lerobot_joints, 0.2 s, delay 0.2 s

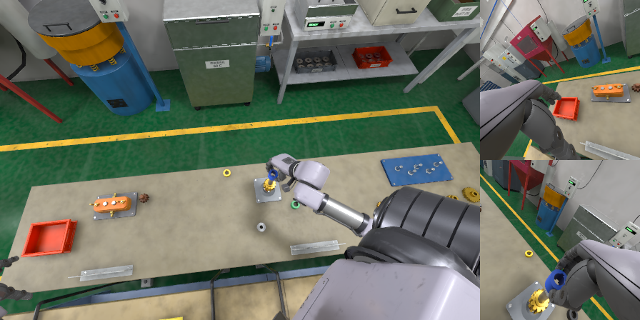R joints -38 21 127 1 -53 39, 297 -340 235, 4 13 -99, 95 -31 0, 31, tips 15 24 124, 23 70 126, 5 70 125, -12 42 56, -28 39 51. L joints 24 25 91 25 -78 0, 592 424 359, 0 0 -100, -100 0 0, 96, tips 15 12 123, 26 -105 124, 5 -106 125, -16 -106 122, -40 -102 103. Torso joints 720. Base. Camera 201 -44 990, 28 -30 -91, -72 -69 0
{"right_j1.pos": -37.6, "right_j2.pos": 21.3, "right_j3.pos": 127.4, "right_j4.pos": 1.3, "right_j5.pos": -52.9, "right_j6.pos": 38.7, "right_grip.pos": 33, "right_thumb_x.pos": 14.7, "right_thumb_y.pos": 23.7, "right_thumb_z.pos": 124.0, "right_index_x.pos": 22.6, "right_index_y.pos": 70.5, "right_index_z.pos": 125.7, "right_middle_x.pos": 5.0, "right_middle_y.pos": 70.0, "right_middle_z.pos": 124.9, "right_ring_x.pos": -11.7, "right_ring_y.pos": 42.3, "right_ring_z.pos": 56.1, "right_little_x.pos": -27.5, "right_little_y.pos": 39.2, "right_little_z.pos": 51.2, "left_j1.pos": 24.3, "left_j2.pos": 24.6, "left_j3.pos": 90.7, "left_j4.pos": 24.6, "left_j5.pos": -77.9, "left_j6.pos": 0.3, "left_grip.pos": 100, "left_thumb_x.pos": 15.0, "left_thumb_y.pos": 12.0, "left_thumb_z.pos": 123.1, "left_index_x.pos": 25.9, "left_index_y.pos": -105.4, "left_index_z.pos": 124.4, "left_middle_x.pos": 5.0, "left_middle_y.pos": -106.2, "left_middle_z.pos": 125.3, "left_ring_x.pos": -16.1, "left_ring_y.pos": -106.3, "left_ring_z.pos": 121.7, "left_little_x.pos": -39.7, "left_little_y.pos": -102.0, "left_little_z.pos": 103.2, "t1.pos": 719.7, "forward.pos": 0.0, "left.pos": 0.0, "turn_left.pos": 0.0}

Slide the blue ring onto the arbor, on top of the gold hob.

{"right_j1.pos": -38.0, "right_j2.pos": 23.4, "right_j3.pos": 126.8, "right_j4.pos": 1.4, "right_j5.pos": -52.1, "right_j6.pos": 41.4, "right_grip.pos": 17, "right_thumb_x.pos": 17.3, "right_thumb_y.pos": 45.6, "right_thumb_z.pos": 117.7, "right_index_x.pos": 21.6, "right_index_y.pos": 57.5, "right_index_z.pos": 122.4, "right_middle_x.pos": 5.0, "right_middle_y.pos": 59.9, "right_middle_z.pos": 121.6, "right_ring_x.pos": -11.6, "right_ring_y.pos": 42.3, "right_ring_z.pos": 56.0, "right_little_x.pos": -27.2, "right_little_y.pos": 38.9, "right_little_z.pos": 51.9, "left_j1.pos": 24.2, "left_j2.pos": 24.5, "left_j3.pos": 90.7, "left_j4.pos": 24.5, "left_j5.pos": -77.9, "left_j6.pos": 0.3, "left_grip.pos": 100, "left_thumb_x.pos": 15.0, "left_thumb_y.pos": 11.9, "left_thumb_z.pos": 123.1, "left_index_x.pos": 25.9, "left_index_y.pos": -105.4, "left_index_z.pos": 124.4, "left_middle_x.pos": 5.0, "left_middle_y.pos": -106.2, "left_middle_z.pos": 125.3, "left_ring_x.pos": -16.1, "left_ring_y.pos": -106.3, "left_ring_z.pos": 121.7, "left_little_x.pos": -39.7, "left_little_y.pos": -102.0, "left_little_z.pos": 103.2, "t1.pos": 719.8, "forward.pos": 0.0, "left.pos": -0.2, "turn_left.pos": 0.0}
